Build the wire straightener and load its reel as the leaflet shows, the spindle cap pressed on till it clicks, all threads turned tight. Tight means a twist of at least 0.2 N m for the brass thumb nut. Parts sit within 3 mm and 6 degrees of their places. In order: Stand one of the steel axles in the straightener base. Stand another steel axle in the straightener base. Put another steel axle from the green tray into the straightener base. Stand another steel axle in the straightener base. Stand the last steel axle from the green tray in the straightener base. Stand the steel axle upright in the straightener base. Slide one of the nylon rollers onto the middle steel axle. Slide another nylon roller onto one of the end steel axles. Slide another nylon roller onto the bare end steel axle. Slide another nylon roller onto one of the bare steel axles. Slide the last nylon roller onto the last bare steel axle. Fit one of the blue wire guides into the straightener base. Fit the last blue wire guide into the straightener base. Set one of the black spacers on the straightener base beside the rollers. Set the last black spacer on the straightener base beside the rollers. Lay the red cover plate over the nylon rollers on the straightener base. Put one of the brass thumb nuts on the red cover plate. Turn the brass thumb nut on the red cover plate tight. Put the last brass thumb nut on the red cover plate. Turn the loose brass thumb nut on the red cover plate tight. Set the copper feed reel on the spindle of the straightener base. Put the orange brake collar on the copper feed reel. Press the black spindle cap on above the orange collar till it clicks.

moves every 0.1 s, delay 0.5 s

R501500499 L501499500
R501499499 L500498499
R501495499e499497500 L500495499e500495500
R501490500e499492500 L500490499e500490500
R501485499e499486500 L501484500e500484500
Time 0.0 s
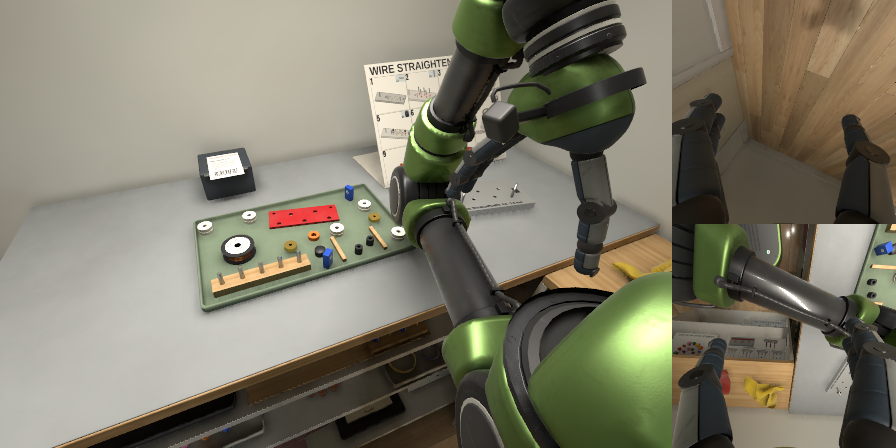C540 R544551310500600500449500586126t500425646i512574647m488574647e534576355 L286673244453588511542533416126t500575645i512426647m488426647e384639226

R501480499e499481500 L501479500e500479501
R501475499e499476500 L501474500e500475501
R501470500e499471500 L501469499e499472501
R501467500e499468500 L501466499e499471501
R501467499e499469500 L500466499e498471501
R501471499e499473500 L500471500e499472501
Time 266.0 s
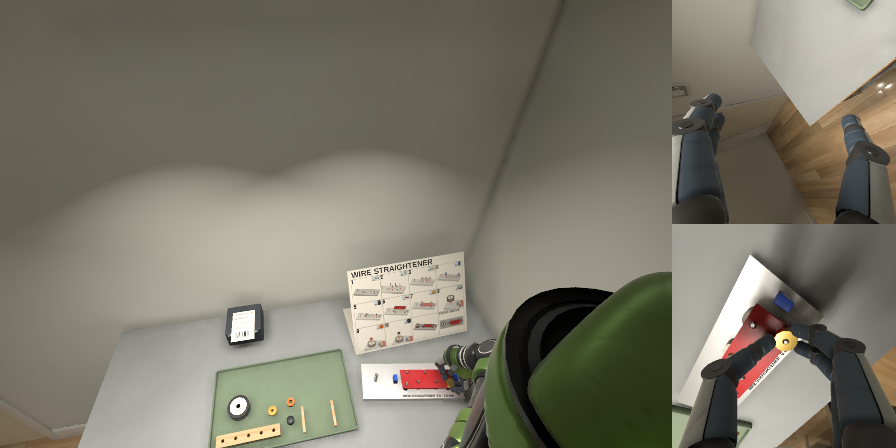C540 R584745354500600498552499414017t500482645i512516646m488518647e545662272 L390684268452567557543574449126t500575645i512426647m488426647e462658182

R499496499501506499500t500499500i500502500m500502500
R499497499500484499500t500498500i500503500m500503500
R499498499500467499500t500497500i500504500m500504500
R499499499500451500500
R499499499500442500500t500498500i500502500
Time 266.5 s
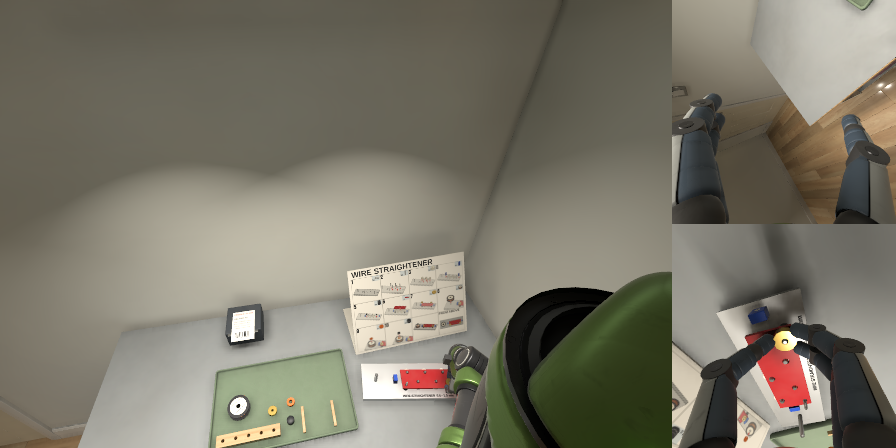C540 R584745354499600499472499404018t500481645i512515647m488517647e540663265 L390684268452567557543574449126t500575645i512426647m488426647e462658183

R500499500501435500500
R499499500501433500500i500502500
R500499501501432501500
R500499500500431501500
R500499499500431501500
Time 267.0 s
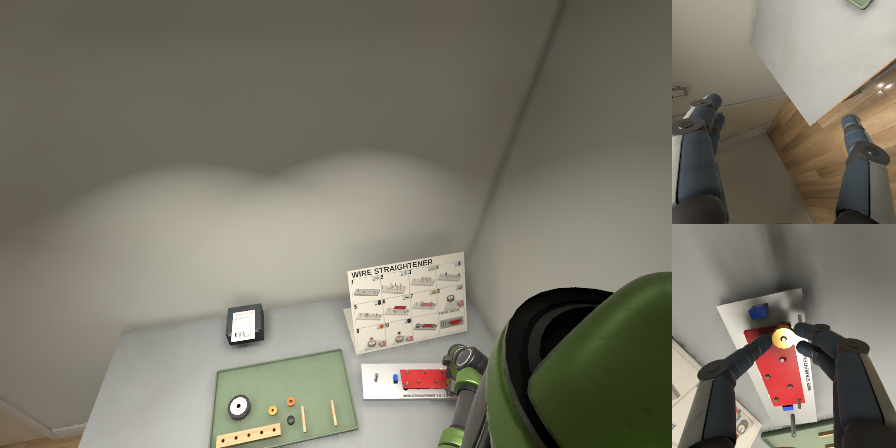C540 R584744354500600499506499400026t500478646i512520647m488522647e542663268 L390684268452567557543574449126t500575645i512426647m488426647e463658183

R500500498500437501500t500506500i500494500m500494500
R499500498499451501500
R500500498499468501500t500506500i500494500m500494500
R500500498499483500500t500506499i500499499m500499499
Rt500504498i500495498m500496498
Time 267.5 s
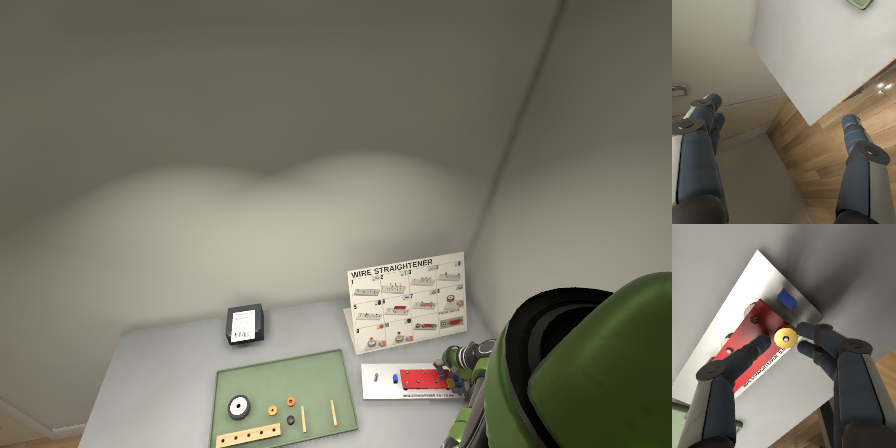C540 R584745354501600500585499448028t500477646i512522647m488522647e551660280 L390684268452567557543574449126t500575645i512426647m488426647e462658183

Rt500507497i500491497m500494498
Rt500510495i500488496m500491497
Rt500510496
R500499499500501500500
R500499500500510500500
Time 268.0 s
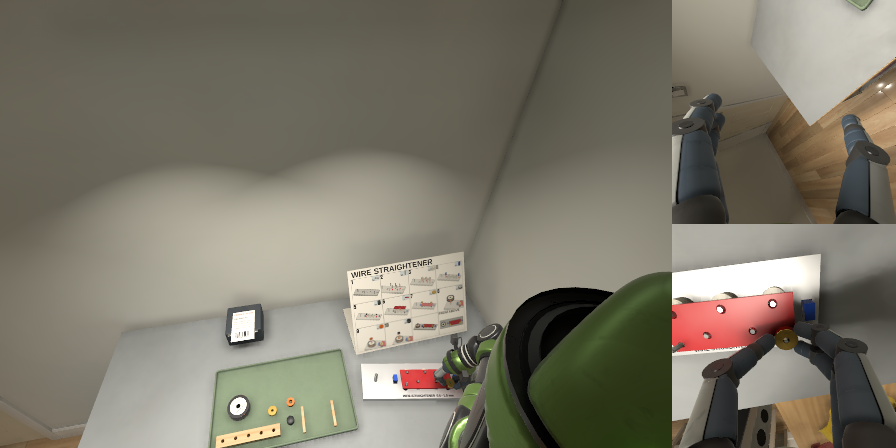C540 R583745353500600500600500502019t500482646i512520647m488518647e555658287 L390684268452567557543574449126t500575645i512426647m488426647e462658182

R500499500500522500500
R500498500500536500500
R500498500500544500500
R500499500501546500500t500507498i500492498m500494499
R500499500501543500500t500506498i500493498m500496499
R500498500501530500500t500503499i500497499m500498499
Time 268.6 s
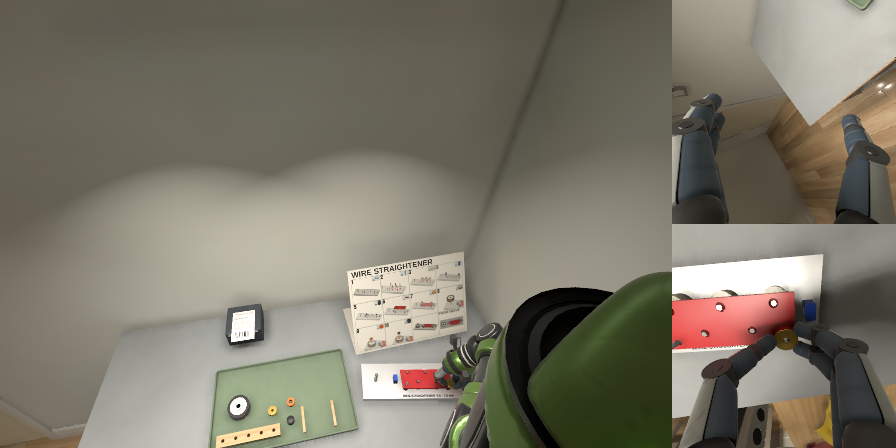C540 R584745353500600500600500497017t500483645i512518647m488517646e555658286 L390684268452567557543574449126t500575645i512426647m488426647e462658182

R500497500501515500500t500500499i500501500m500500499
R500496500501502500500t500498500i500502500m500502500
R500497499500495500500t500497500i500503500m500503500
R500498499500491500500t500497500i500503500m500503500
R499499499500489500500i500502500
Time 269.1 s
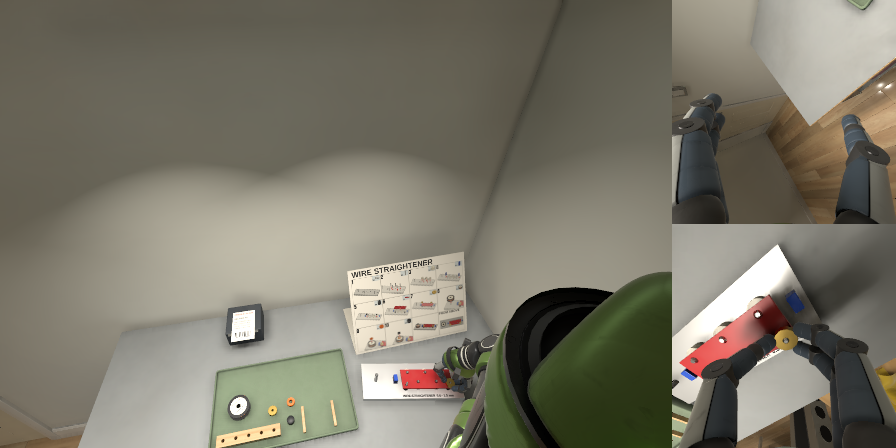C540 R584745354500600500581500442018t500483645i512518647m488517647e550661278 L390684268452567557543574449126t500575645i512426647m488426647e462658183

R499500499500487500500t500498500
R499501498500486500500t500502501i500496500m500497500
R500501498500484500500t500504501i500494500m500495500
R500501498500482500500t500505500i500494500m500495500
R500500499500486500500t500506500i500499500m500495500
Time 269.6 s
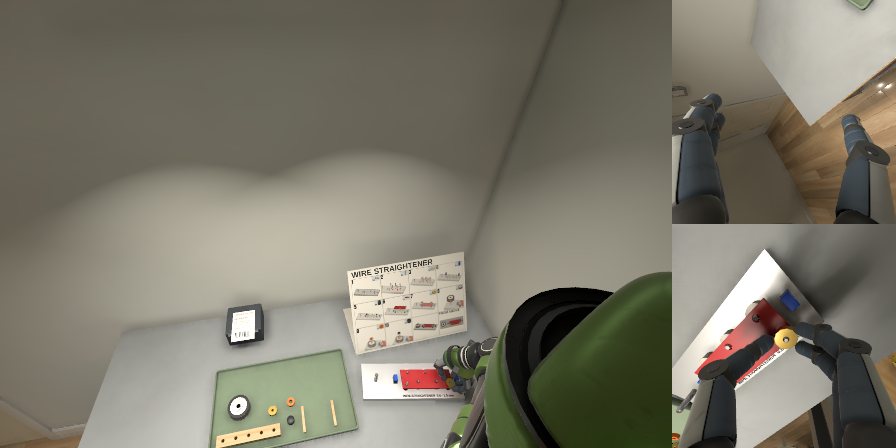C540 R584744354500600500579500439024t500479645i512522647m488520647e549661277 L390684268452567557543574449126t500575645i512426647m488426647e462658183

R500500499500491500500t500502499i500497499m500499500
Rt500506498i500495498m500496499
Rt500508496i500492497m500494497
Rt500508497
R500499499t500508497m500494498
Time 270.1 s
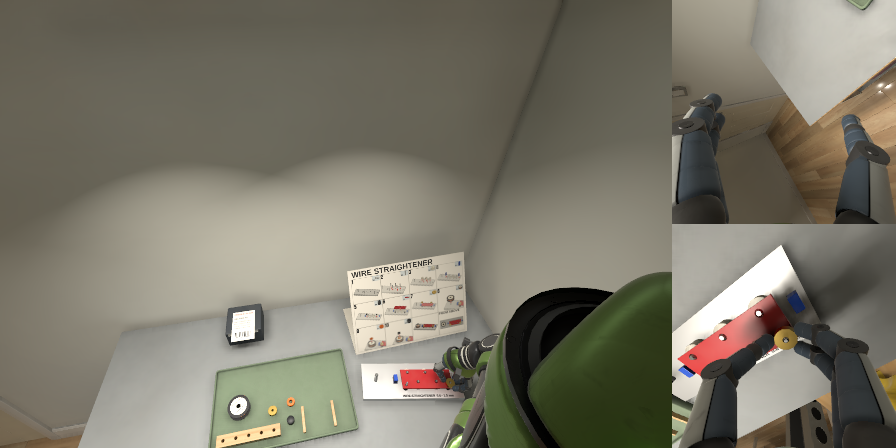C540 R584745354500600500590500457020t500481646i512519647m488517647e552660281 L390684268452567557543574449126t500575645i512426647m488426647e462658183

R500499499500506500500t500511496i500491497m500492497
R500499499500521500500t500516494i500487496m500488496
R500499499500538500500t500516493
R501499499500553500500t500516493i500487496m500487496
R501499499501562500500t500519492i500486495m500486495
R501499499501567500500t500520491i500484494m500485494
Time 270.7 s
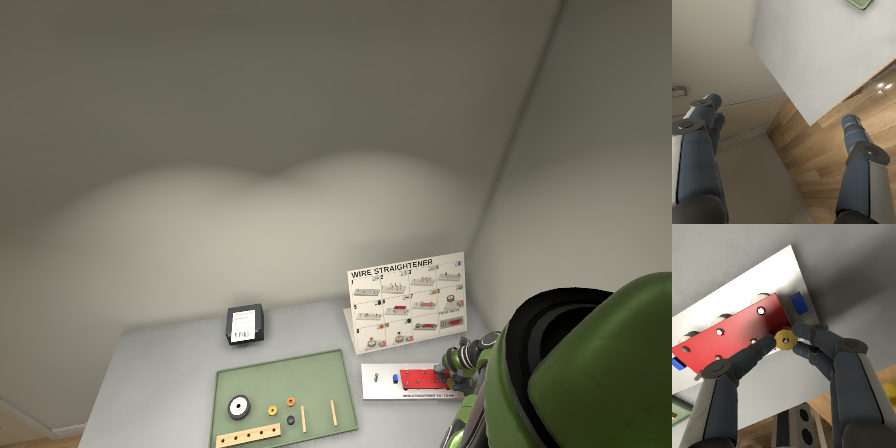C540 R584745354500600500593500464017t500483645i512517646m488516646e552660282 L390684268452567557543574449126t500575645i512426647m488426647e462658182

R501499499501566500500t500521491m500485494
R501499499501561500500
R500498499502550499500
R500498499502531499500
R500498499501515499500
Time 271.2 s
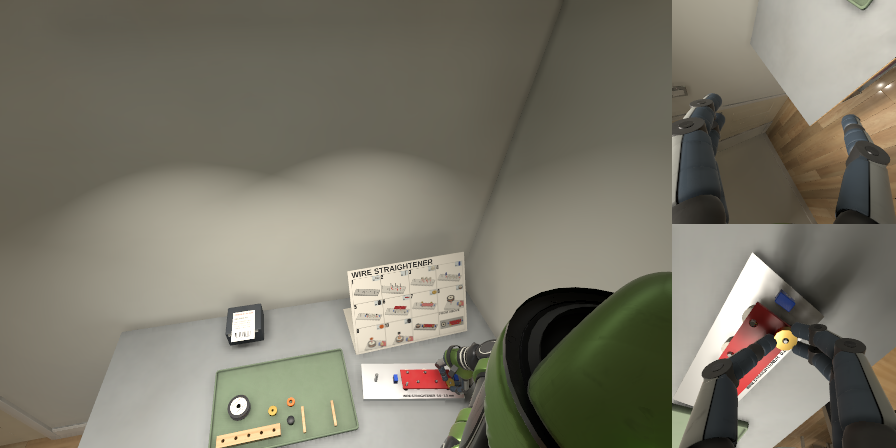C540 R584745354500600499555499417015t500483645i512516646m488515646e545662272 L390684268452567557543574449126t500575645i512426647m488426647e463658182

hold
hold
hold
Rt500518492i500487495m500487495
Rt500508497i500494498m500494498
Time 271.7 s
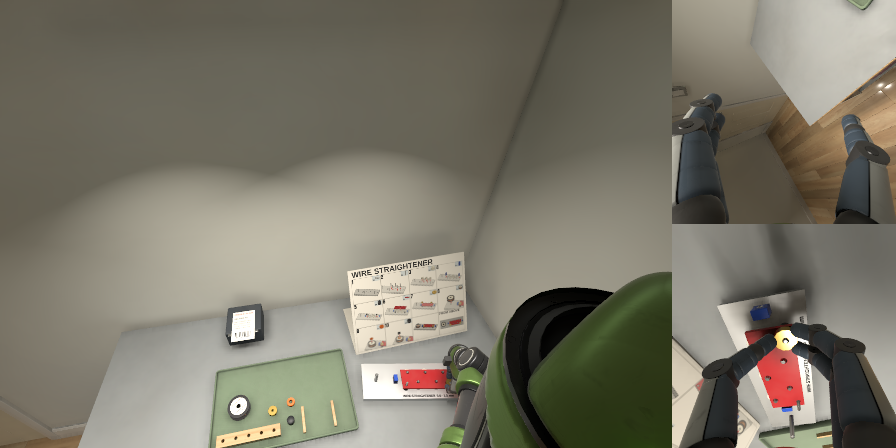C540 R584745354500600500487500401015t500483645i512516646m488515646e540663266 L390684268452567557543574449126t500575645i512426647m488426647e462658182

Rt500499500i500501500m500501500
Rt500498500i500502500m500502500
Rt500497500i500503500m500502500
Rt500496500i500503500m500503500
Ri500503500
hold
Rm500502500
hold
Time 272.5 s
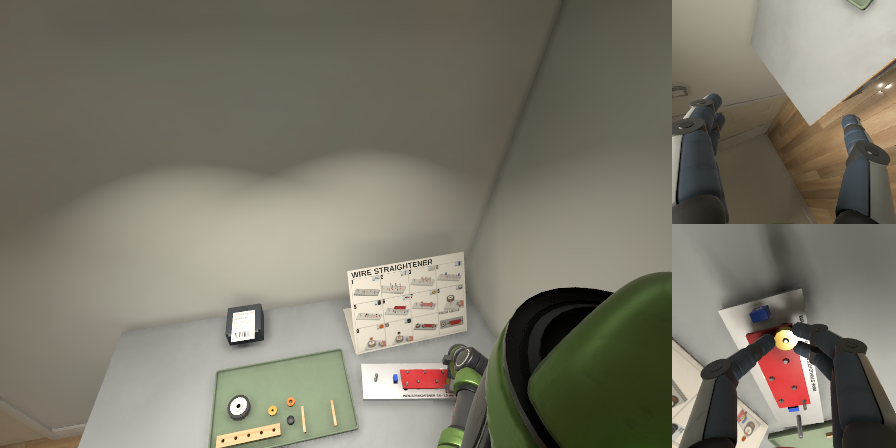C540 R584745354500600500485500401019t500482645i512518647m488518647e540663266 L390684268452567557543574449126t500575645i512426647m488426647e462658183

R500498498500498500500
R499497498500490500500t500499500
R499498499500479500500
R499499499500466500500
R500499500500456500500
R500499500501450500500
R499500500501447501500t500502500i500497500m500497500
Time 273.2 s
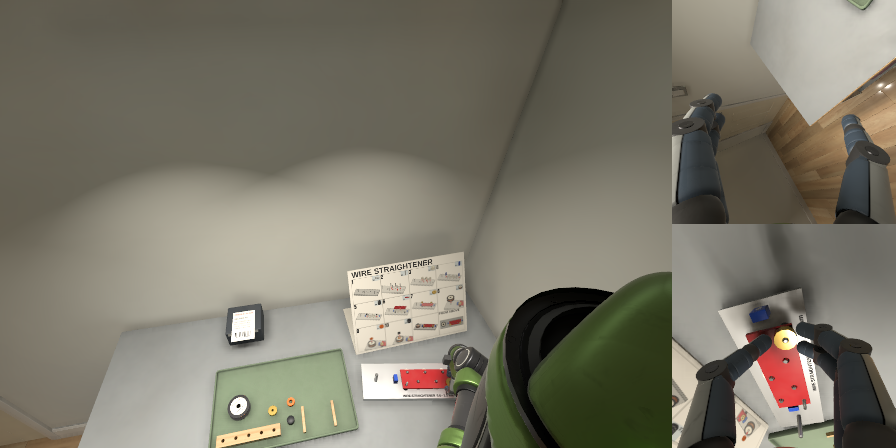C540 R584745354500600500486500401027t500478645i512521647m488522647e540663266 L390684268452567557543574449126t500575645i512426647m488426647e462658183

R499501500501454501500t500505500i500494500m500495500
R500501499500465501500m500495500
R500501499500479500500t500505500i500499499m500495500
Rt500505500i500500499m500495500
R499499499500496500500t500502499i500496499m500499499
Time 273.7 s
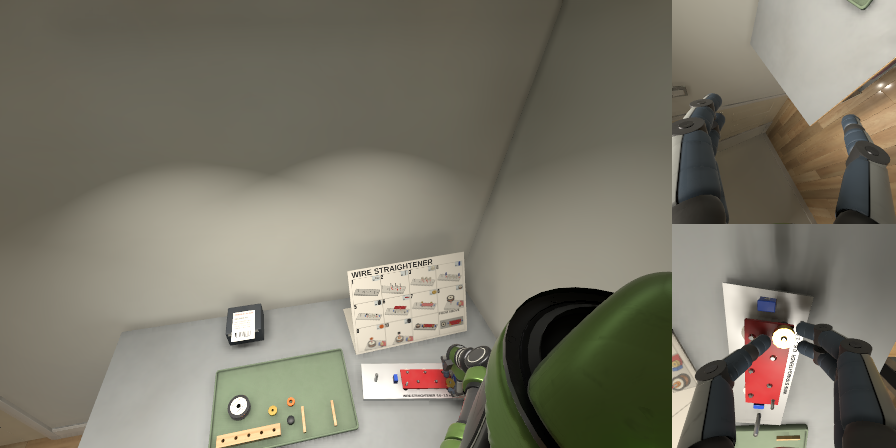C540 R584744354501600500538500408028t500477645i512521647m488522647e544662271 L390684268452567557543574449126t500575645i512426647m488426647e462658183

Rt500505498i500492498m500496498
Rt500507497i500491498m500494498
Rm500494498
R500499499500506500500t500510496i500490497m500492497
R500499499500520500500t500514494i500487496m500489496
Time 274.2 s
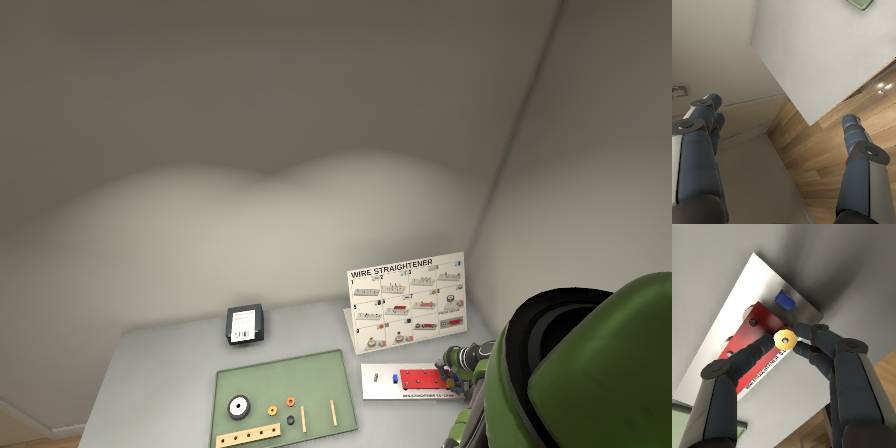C540 R584745354500600500571500430019t500482646i512519647m488517647e548662275 L390684268452567557543574449126t500575645i512426647m488426647e462658183

R500499499500537500500
R501499499500553500500t500515493i500487495m500488495
R501499499500560500500t500517493i500486495m500486495
R500499499501559500500t500519492i500484494m500485494
R500499499502549500500t500520491m500484494
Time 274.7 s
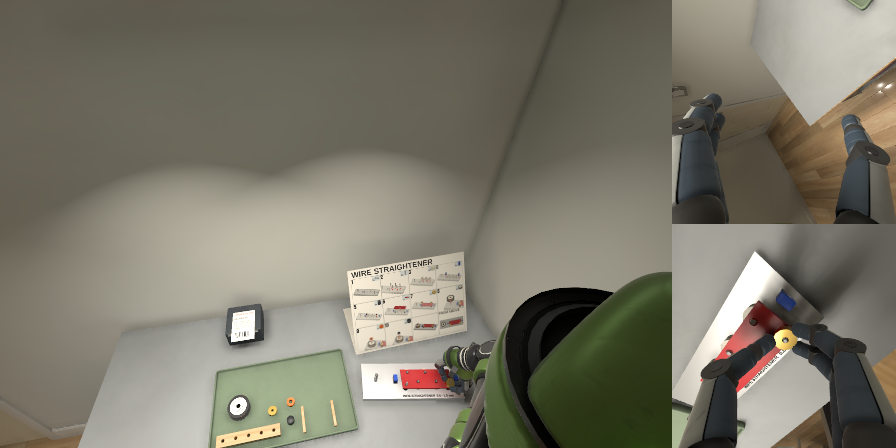C540 R584745354500600500570500428016t500483645i512516647m488516646e547662275 L390684268452567557543574449126t500575645i512426647m488426647e462658182

R499499499502531500500
Rm500483493
hold
hold
hold
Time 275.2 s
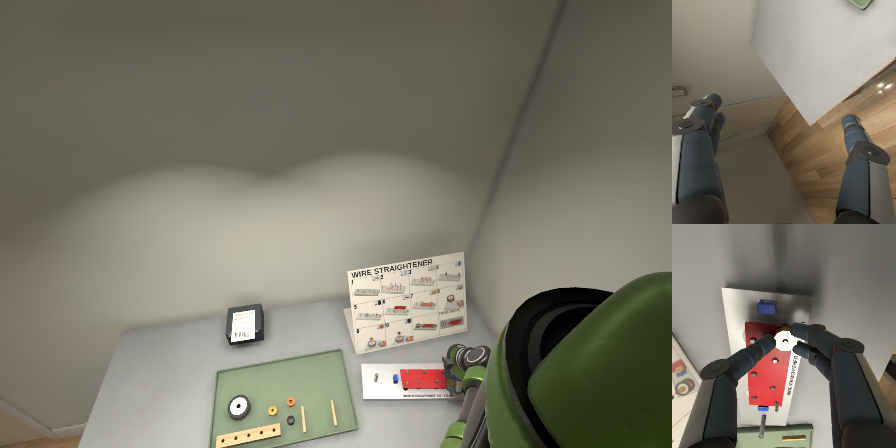C540 R585745354500600499512499401015t500483644i512515646m488516646e542663268 L390684268452567557543574449126t500575645i512426647m488426647e462658182

Rt500517493i500487495m500485494
Rt500507498i500495498m500494498
Rt500499500i500501500m500501500
Rt500498500i500502500m500502500
Rt500497500i500503500m500502500
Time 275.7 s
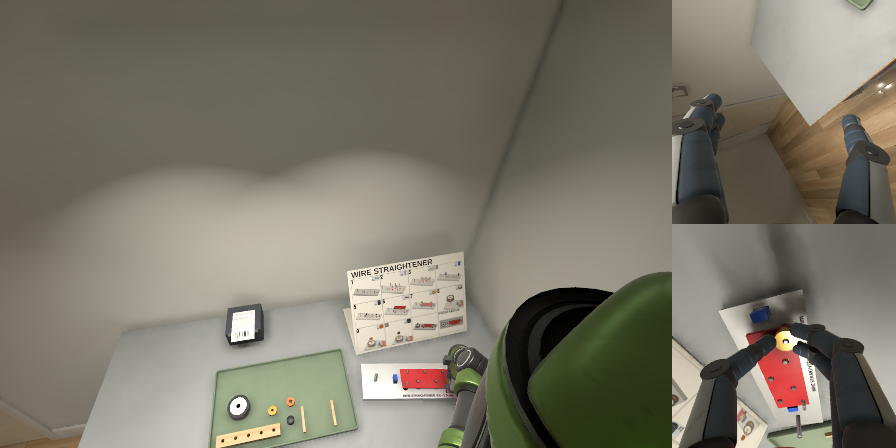C540 R584745354500600501486501401016t500483644i512515647m488517647e540663266 L390684268452567557543574449126t500575645i512426647m488426647e462658183

R499500499500501500500t500497500i500504500m500503500
Rt500495500i500506499m500504499
Ri500506499
R500498499t500498501i500504500m500503500
R493491498500498500500t500498500i500503500m500503500
R484482497499495500500t500498500i500501500
R468480495499489500500t500499500
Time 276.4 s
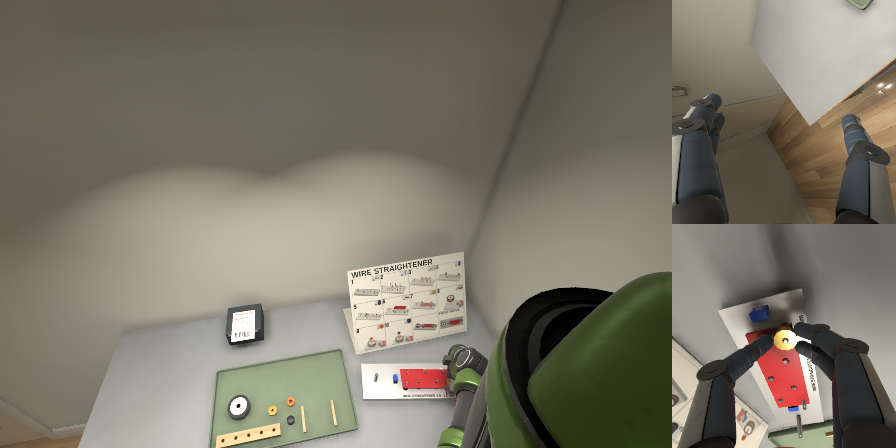C540 R584745354500600501485501401026t500478645i512520647m488521647e540663266 L390684268452567557543574449126t500575645i512426647m488426647e463658183

R452483493500484500500
R439490492500480500500
R432495491500478500500
R430498490500477500500
R429499490500476501500
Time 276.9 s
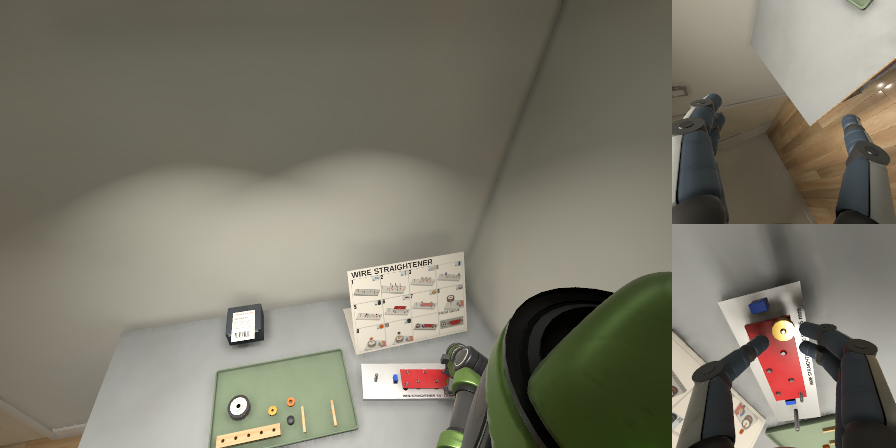C540 R581742354500600500488500401033t500474645i512525646m488524646e539663264 L390684268452567557543574449126t500575645i512426647m488426647e462658182

R428500490500476501500
R428500491500476501500
R428500491500476501500
R428500491500476501500
R428500491500476501500
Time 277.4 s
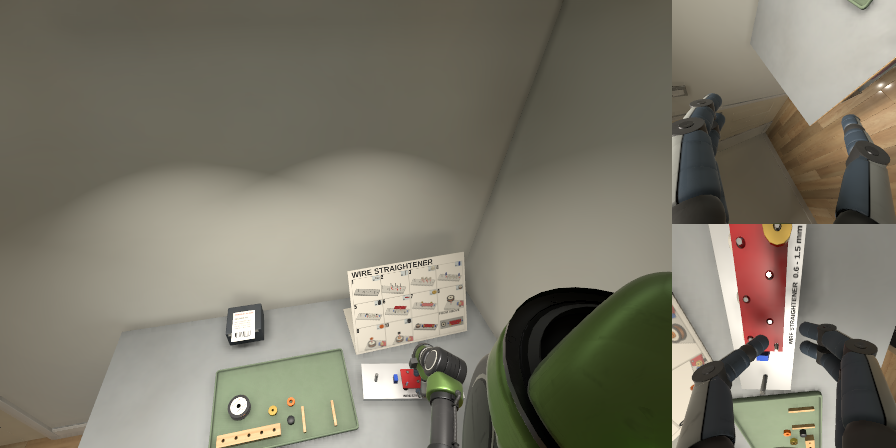C540 R553738351501600500520500402033t500474645i512525646m488525646e535663252 L390684268452567557543574449126t500575645i512426647m488426647e463658183

R428500490500476502500
R428500491500476502500
R428500491500476502500
R428500491500476501500
R428500491499476501500
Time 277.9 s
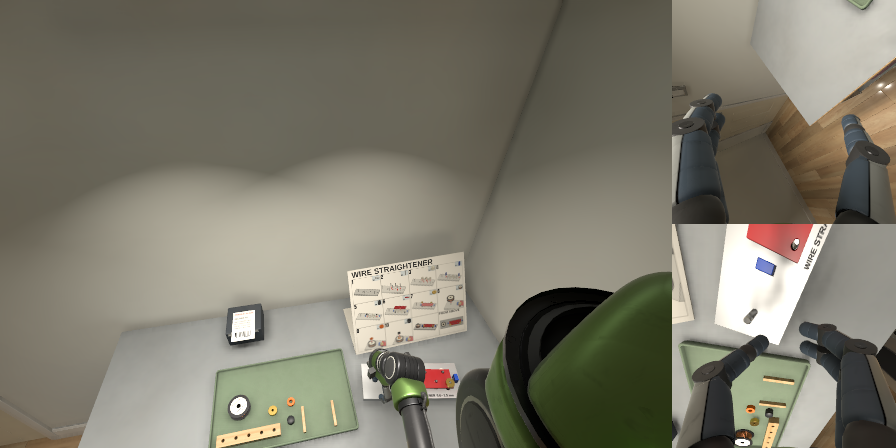C540 R526738348502600500549499413033t500474645i512525646m488525646e538662249 L390684268452567557543574449126t500575645i512426647m488426647e463658183

R428500491499476501500
R427500491500476501500
R427500491500476501500
R428500491500476501500
R431504492499477501500
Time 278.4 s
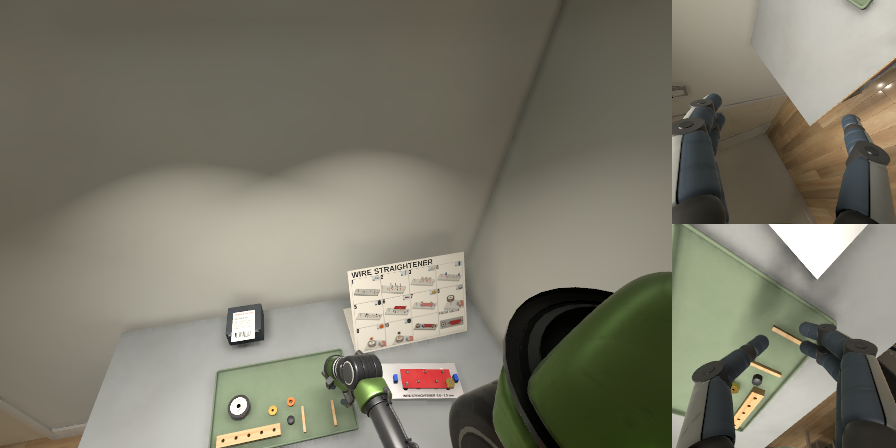C540 R494739344501600500578499437033t500474645i512525646m488525646e541663256 L390684268452567557543574449126t500575645i512426647m488426647e463658183

R436510492499479501500
R450519494499483501500
R466525496500489501500
R483522497500494501500
R493513498
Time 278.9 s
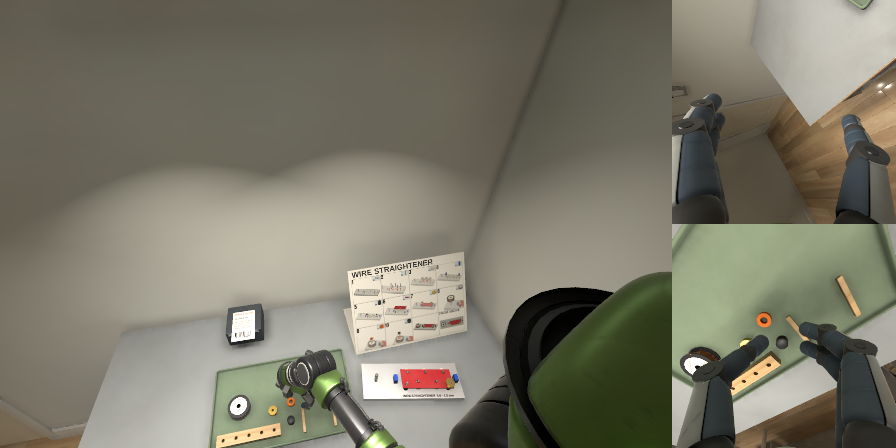C540 R467739341501600501593499464033t500474645i512525646m488525646e535663266 L390684268452567557543574449126t500575645i512426647m488426647e463658183

hold
hold
hold
hold
hold
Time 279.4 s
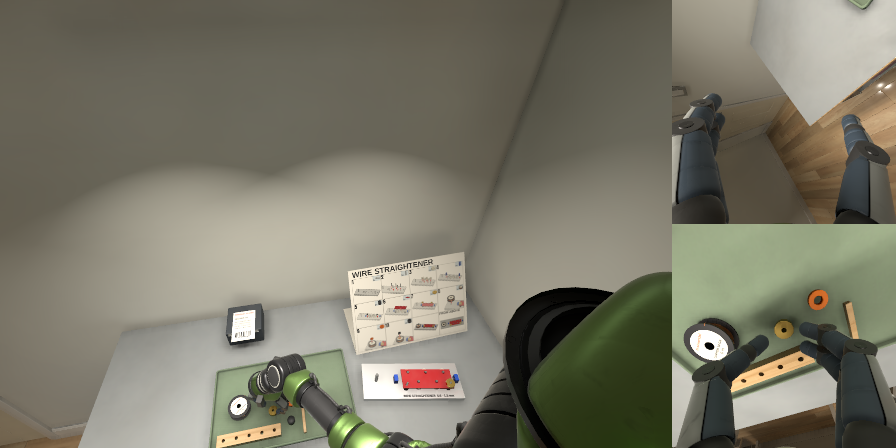C540 R450747338501600500599499483033t500474645i512525646m488525646e523660277 L390684268452567557544574449126t500575645i512426647m488426647e463658182

hold
R501499501
hold
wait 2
R501503499
R501506498
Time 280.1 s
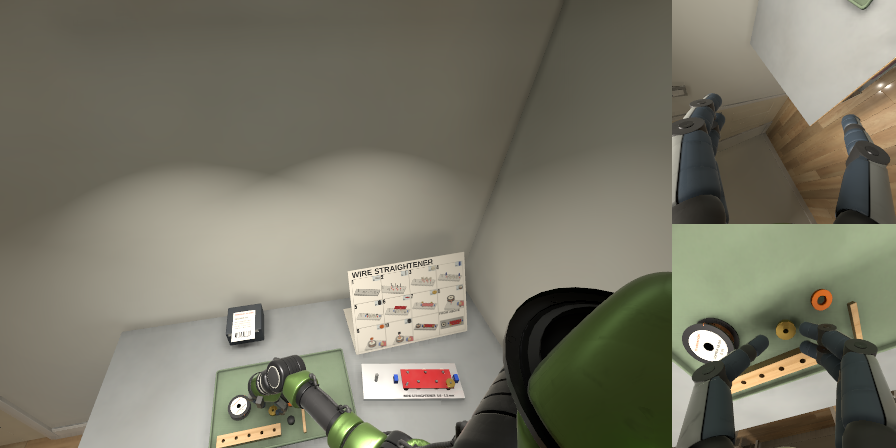C540 R450748339500600500599500483033t500474645i512525646m488525646e523660277 L390684268452567557544574449126t500575645i512426647m488426647e463658182

R501511498
R501515499
R501516499
R501514499
hold
hold
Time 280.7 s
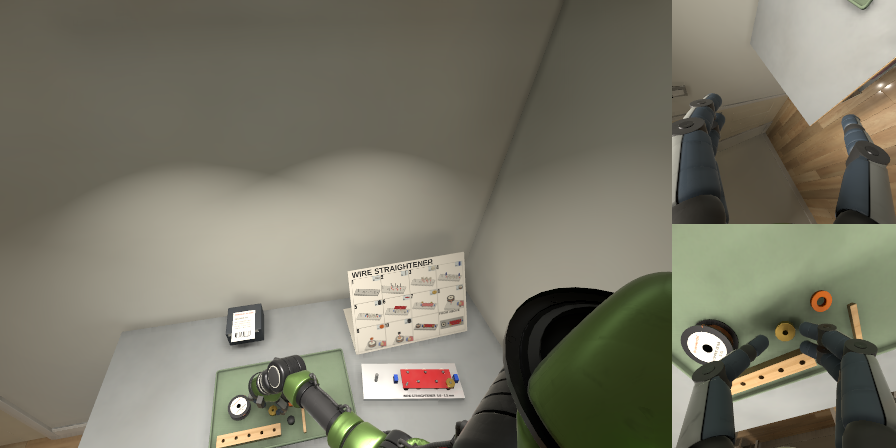C540 R450749339501600500599499483033t500474645i512525646m488525646e523660278 L390684268452567557544574449126t500575645i512426647m488426647e463658183

hold
Rt500503500i500496500m500497500
Rt500504500m500496500
Rt500504500i500496500
Rt500504500i500496500m500496500
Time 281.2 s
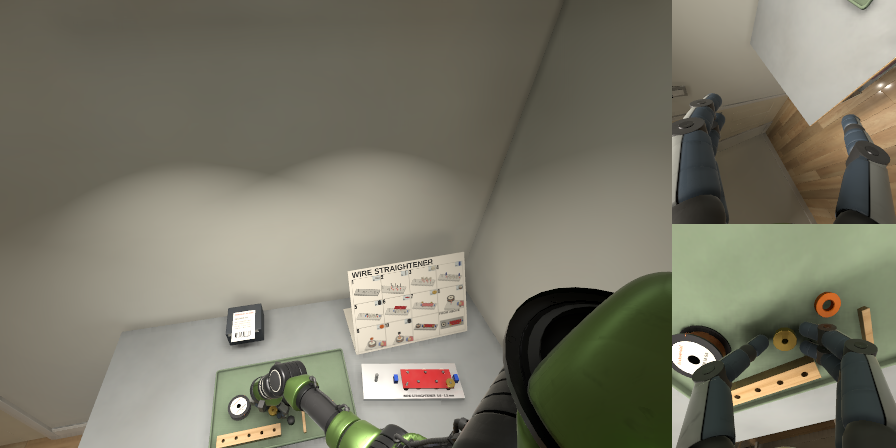C540 R450754338501600500599499483033t500474645i512525646m488525646e521660280 L390684268452567557544574449126t500575645i512426647m488426647e463658182

Rt500504500i500496500m500496500
Rt500504500i500496500m500496500
Rt500504500i500496500m500496500
Rt500499500i500496500m500496500
Rt500501500i500499500m500499500
Rt500505498i500497499m500497499
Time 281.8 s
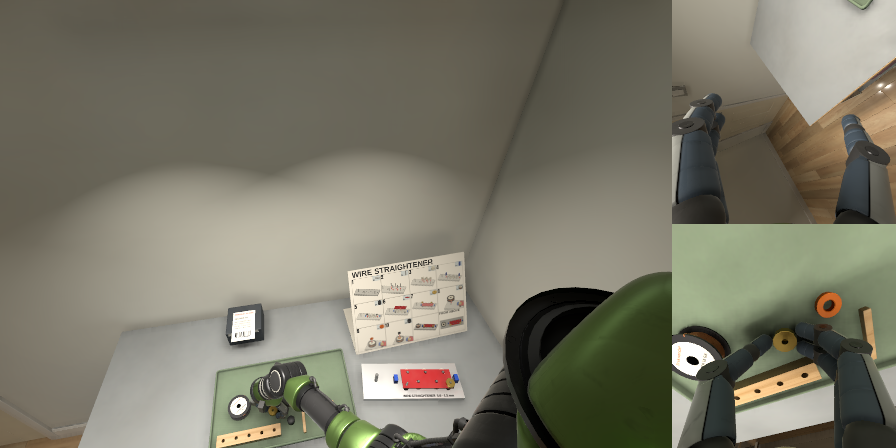C540 R450754338500600500599500483025t500479645i512520646m488521646e521660280 L390684268452567557544574449126t500575645i512426647m488426647e463658182

Rt500510497i500496498m500496498
Ri500495498m500495498
Ri500494498m500494498
Rm500493498
hold
hold
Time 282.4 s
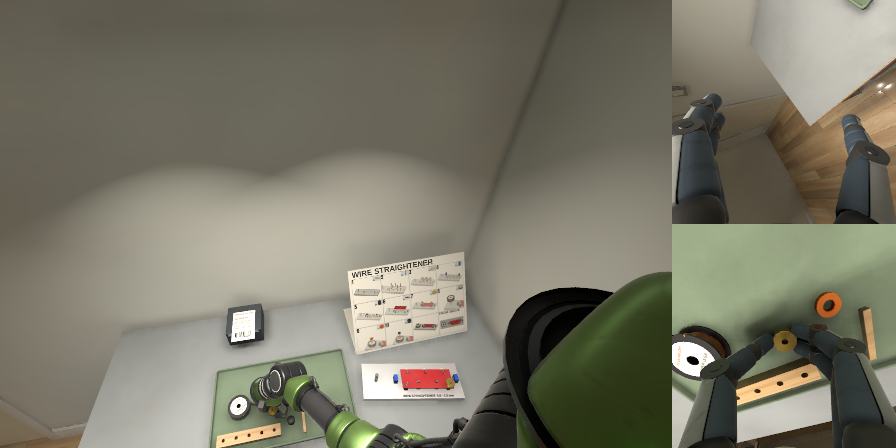C540 R450754338500600500599500483018t500482645i512516647m488517646e521660280 L390684268452567557544574449126t500575645i512426647m488426647e463658183

R501488500
R503475500500499500500
R511463501500497500500
R521459502500495500500
R536465504500492500500
R549474506500488500500
R560486508500485500500
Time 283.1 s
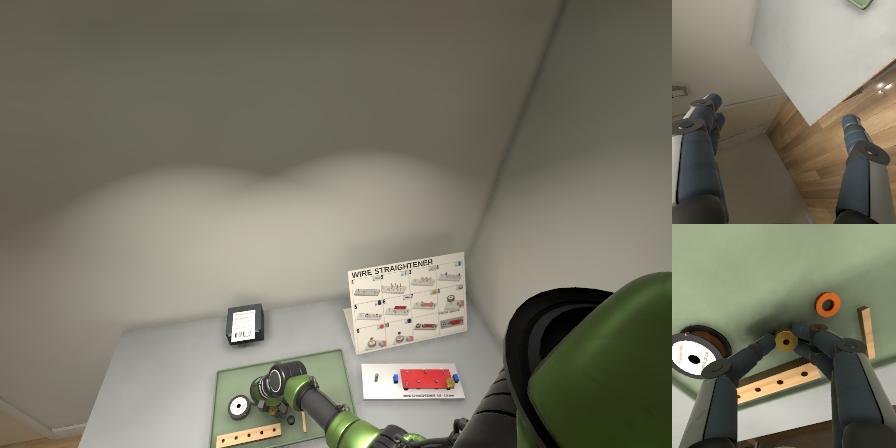C540 R450751339500600500599500483017t500483645i512517646m488517646e522660279 L390684268452567557544574449126t500575645i512426647m488426647e463658182

R566493510500484500500
R569498510500483500500
R569499510500483499500
R569500509500483499500
R569499509500483499500
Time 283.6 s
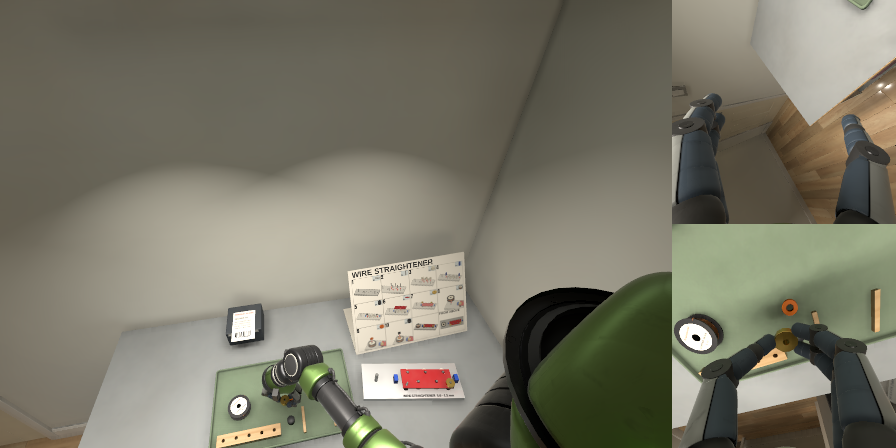C540 R465738341500600500600500496017t500483645i512517646m488517646e531662271 L390684268452567557543574449126t500575645i512426647m488426647e463658183

R570500509499483499500
R570500510499483499500
R570500510499483499500
R570500510500483499500
R570500510500483499500
